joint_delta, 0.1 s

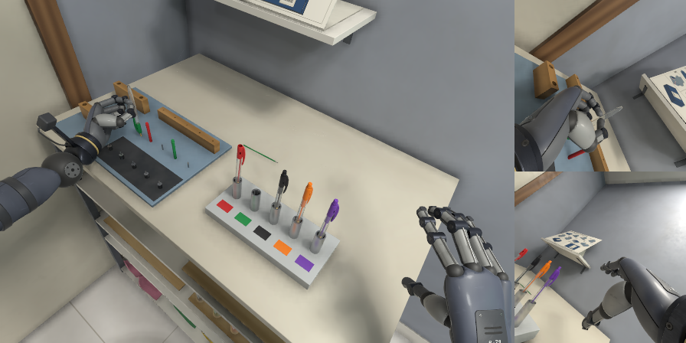R joints 11 61 -39 94 25 38 30, 541 -253 181, 67 61 -42, 31 28 91, 96, tips 15 -12 123, 21 106 124, 4 106 125, -13 107 122, -28 104 102. L joints -9 12 13 87 37 15 73, 549 409 105, 94 -31 13, -31 -95 4, 0, tips 17 -35 106, 19 -54 108, 7 -45 64, -10 -42 57, -22 -41 52. Torso joints 817. Base. Camera 214 -182 553, 58 38 -72, 61 -79 8

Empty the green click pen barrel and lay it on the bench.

Rt500500500i500500500m500500500r500500500l500500500 L499503495493500508503500t501496498i500503498m500500500r500500500l501500500 B500500500
